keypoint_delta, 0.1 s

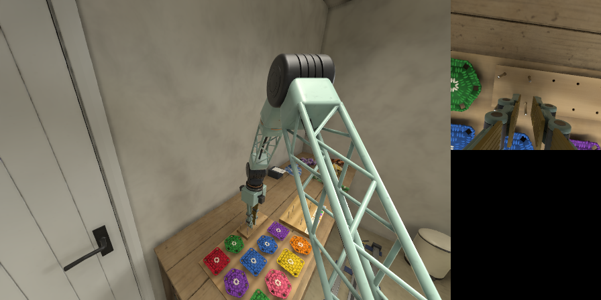R 153 693 678, 0 100 0, 72 0 70, 20. Base. Camera 776, 0 34 94, 100 0 0

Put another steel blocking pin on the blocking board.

R500500500514500514486500487
